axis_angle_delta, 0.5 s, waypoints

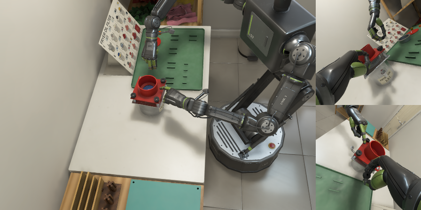R 530 -255 941, -2 1 -100, 61 79 -1, 20, tips 15 30 124, 24 65 125, 7 65 125, -10 43 56, -22 42 51. L 546 -45 898, 28 -49 -82, -41 71 -57, 0, tips 33 -78 95, 29 -110 121, 5 -40 64, -10 -38 58, -22 -37 55. Base. Camera 823 773 2087, -15 -55 -82, -92 38 -9

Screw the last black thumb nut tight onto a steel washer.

right position: 9.9 1.9 1.5; rotation: -0.01 -0.02 -1.00 14.6; gripper: 0.5; thumb: 0.1 1.6 -0.5; index: -0.1 -0.8 -0.2; middle: 0.0 -0.8 -0.3; ring: 0.0 0.0 0.0; little: 0.0 0.0 0.0
left position: 0.0 0.1 0.0; thumb: 0.0 0.0 0.0; index: 0.0 0.0 0.0; middle: 0.0 0.0 0.0; ring: 0.0 0.0 0.0; little: 0.0 0.0 0.0
base: 0.0 0.0 0.0
